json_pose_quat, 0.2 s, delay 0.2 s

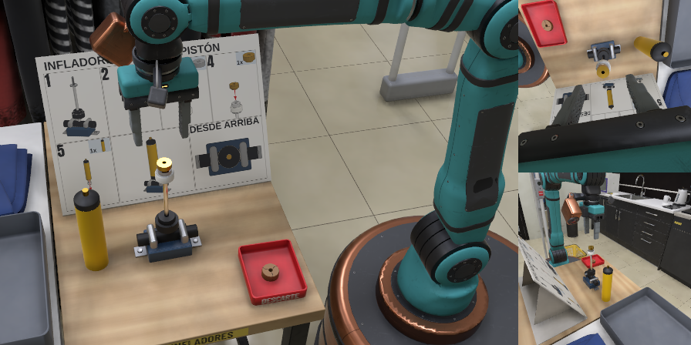R 672 137 1059, 0 0 -100, 95 31 0, 62. Camera 588 946 1742, -7 -73 -69, -100 3 6
{"arm": {"position": [0.672, 0.137, 1.059], "rotation": [0.001, 0.589, 0.808, -0.001], "gripper": 0.062}}

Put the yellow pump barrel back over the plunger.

{"arm": {"position": [0.722, 0.152, 1.085], "rotation": [-0.001, 0.296, 0.955, 0.002]}}
